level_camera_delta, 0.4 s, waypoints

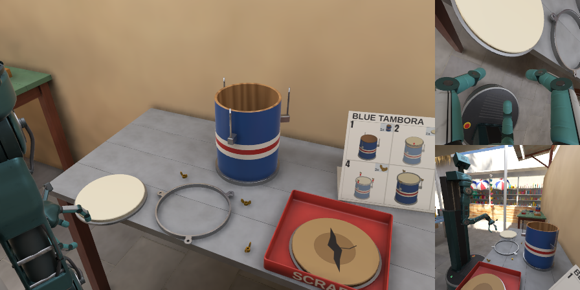R -458 773 737, 42 83 37, 81 -16 -56, 81, tips 0 -53 153, 40 23 153, -41 23 153. Base. Camera 831, -2 55 83, 100 4 0

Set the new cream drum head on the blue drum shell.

R492509529528465463478t500511500i491495500m509495500 B500500500
